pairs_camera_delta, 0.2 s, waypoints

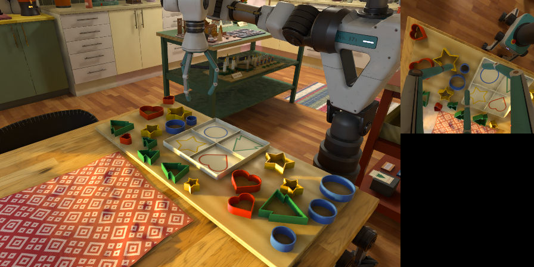R -17 -143 993, 0 86 50, 59 41 -70, 86, tips 0 -48 200, 43 25 200, -43 25 200. Base. Camera 503, 1 -87 -50

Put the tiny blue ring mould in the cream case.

position x=-6 y=+24 z=+11 rotation rx=-0.2 ry=-0.1 rz=+0.1 grip=-21 thumb thumb_x=+0 thumb_y=+12 thumb_z=+0 index index_x=-10 index_y=-6 index_z=+0 middle middle_x=+10 middle_y=-6 middle_z=+0 | base forward=+0 left=+0 turn_left=+0.0
